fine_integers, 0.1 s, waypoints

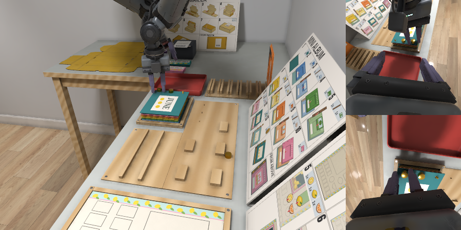R 257 -45 51, 0 0 -100, 94 -35 0, 28. L 324 57 107, -13 -82 -55, -82 41 -40, 94. Base. Camera -50 -876 463, 34 79 -52, 90 -43 -5
25715,-4503,5081,25803,17835,15,2840,32433,5688,10671,10340,-21356,10396,9400,0,0,0

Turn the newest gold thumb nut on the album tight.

25714,-4457,5070,17668,25915,20,2839,32458,5672,10635,10300,-21520,10384,9400,-11,-42,3
